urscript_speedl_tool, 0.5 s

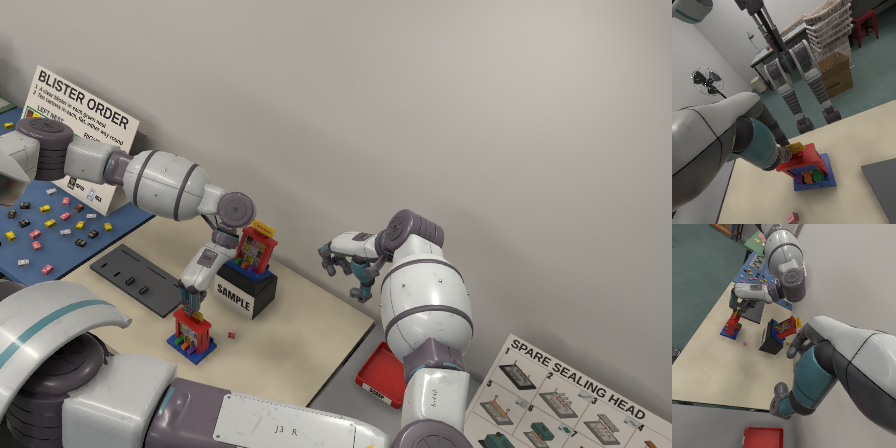R 175 942 883, 1 100 0, -67 1 74, 31, tips 24 22 135, 24 94 137, 9 54 93. L -144 1129 932, -6 99 -11, 36 13 92, 0, tips 21 -50 152, 25 -67 155, 9 -56 79. Base. Camera 1274, 11 66 75, 99 -17 0

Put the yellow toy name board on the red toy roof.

speedl(in_tool([0.000, 0.000, 0.000, 0.00, 0.00, 0.00]), a=5) # right
rq_move(188) # right
set_thumb([0.000, 0.000, 0.000]) # right
set_index([0.000, 0.000, 0.000]) # right
set_middle([0.000, 0.000, 0.000]) # right
speedl(in_tool([-0.001, 0.003, 0.009, 0.00, 0.00, 0.00]), a=5) # left
rq_move(255) # left
set_thumb([0.000, 0.000, 0.000]) # left
set_index([0.000, 0.000, 0.000]) # left
set_middle([0.000, 0.000, 0.000]) # left
set_base([0.000, 0.000, 0.000])
